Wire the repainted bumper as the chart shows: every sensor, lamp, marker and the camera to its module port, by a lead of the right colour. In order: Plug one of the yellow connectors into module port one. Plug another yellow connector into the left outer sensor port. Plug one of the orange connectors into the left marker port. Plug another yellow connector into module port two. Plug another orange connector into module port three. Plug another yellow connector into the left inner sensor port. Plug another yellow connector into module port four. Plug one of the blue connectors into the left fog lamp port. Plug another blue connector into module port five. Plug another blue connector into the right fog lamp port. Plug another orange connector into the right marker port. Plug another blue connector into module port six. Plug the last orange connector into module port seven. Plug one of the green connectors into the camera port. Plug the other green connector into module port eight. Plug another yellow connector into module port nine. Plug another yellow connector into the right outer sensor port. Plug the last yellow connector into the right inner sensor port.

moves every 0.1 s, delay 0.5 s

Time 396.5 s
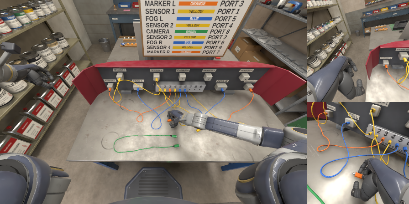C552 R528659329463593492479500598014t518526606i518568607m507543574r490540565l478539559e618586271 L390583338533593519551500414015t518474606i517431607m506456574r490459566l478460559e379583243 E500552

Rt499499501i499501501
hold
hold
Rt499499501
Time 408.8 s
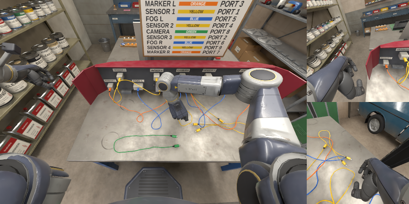C552 R540631327524592532538521410016t517525606i517568607m506543574r490540566l479539559e584560309 L390583338533593519551500414015t518474606i517431607m506456574r490459566l478460559e379583243 E500552

R489520484495512500500
R494521492498506500500
R498516496
R501510498
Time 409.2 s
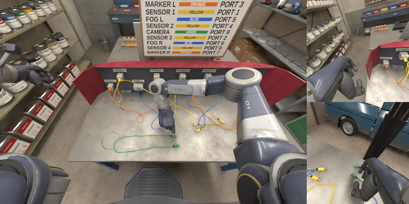C552 R528637311536593505498506400016t517525606i517568607m506543574r490540566l479539559e574562313 L390583338533593519551500414015t518474606i517431607m506456574r490459566l478460559e379583243 E500552

R501505499500500501500
hold
hold
R501499499500500500500
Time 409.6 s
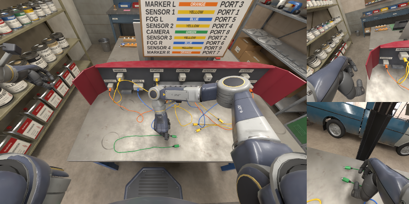C552 R524646305537593493482500402016t517525606i517568607m506543574r490540566l479539559e572570312 L390583338533593519551500414015t518474606i517431607m506456574r490459566l478460559e379583243 E500552

R502500499
R506504499
R510510499500499500500
R515516498500498500500
R518520497500497500500
R514521497
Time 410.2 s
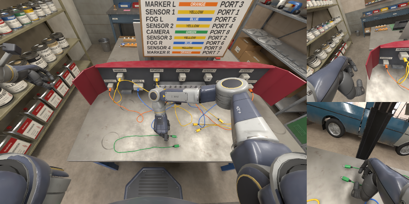C552 R524648305536593493482500402016t517525606i517568607m506543574r490540566l479539559e572572312 L390583338533593519551500414015t518474606i517431607m506456574r490459566l478460559e379583243 E500552

R508518499
R504514499
R502509499
R502504499
